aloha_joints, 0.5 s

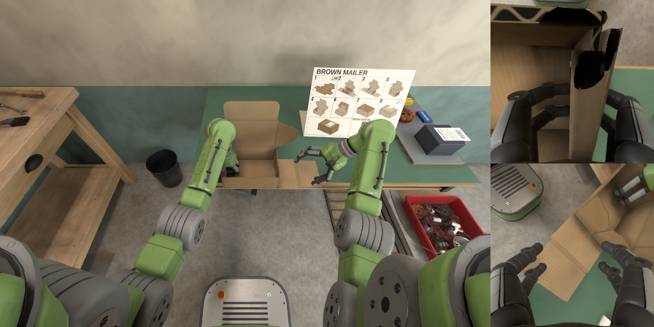R joints 23 -2 69 37 95 -146 -3, 522 -240 80, 5 58 -82, 64 61 47, 88, tips 19 -52 146, 18 52 147, -18 52 147, -18 -52 147. L joints -14 7 52 43 43 -126 -31, 556 81 0, 1 2 -100, 0 100 2, 5, tips 18 12 129, 18 -9 129, -18 -9 129, -18 12 129. Torso joints 665. Base. Head 0 54. Camera 104 -2 702, 58 0 -81, 0 -100 0
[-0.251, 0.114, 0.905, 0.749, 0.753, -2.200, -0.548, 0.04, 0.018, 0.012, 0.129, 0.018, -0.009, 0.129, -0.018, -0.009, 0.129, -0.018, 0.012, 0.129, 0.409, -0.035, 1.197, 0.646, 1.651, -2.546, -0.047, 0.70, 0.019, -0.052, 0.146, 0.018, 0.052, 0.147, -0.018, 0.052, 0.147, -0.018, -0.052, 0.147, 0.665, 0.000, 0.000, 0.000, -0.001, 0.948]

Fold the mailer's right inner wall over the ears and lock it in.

[-0.252, 0.125, 0.884, 0.737, 0.745, -2.188, -0.554, 0.00, 0.018, 0.006, 0.125, 0.018, 0.002, 0.123, -0.018, 0.002, 0.123, -0.018, -0.002, 0.122, 0.331, -0.200, 0.888, 1.497, 1.176, -2.055, -1.102, 0.70, 0.018, -0.053, 0.146, 0.018, 0.052, 0.147, -0.018, 0.052, 0.146, -0.018, -0.052, 0.147, 0.665, 0.000, 0.000, 0.000, -0.002, 0.948]
